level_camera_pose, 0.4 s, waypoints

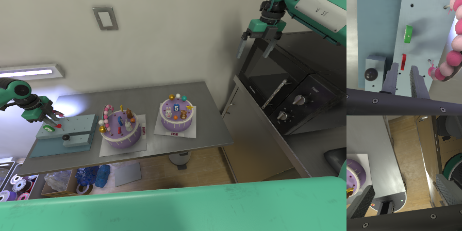R 337 284 547, -1 100 0, 100 1 7, 110. L -577 524 366, 0 100 0, -13 0 99, 22. Base. Camera 632, 0 79 61, 100 0 0
R584571387499600500600501507110 L356631341500600500487500599022 B500500500

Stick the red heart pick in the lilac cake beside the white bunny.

R584571387500600500600500507110 L355639341 B500500499
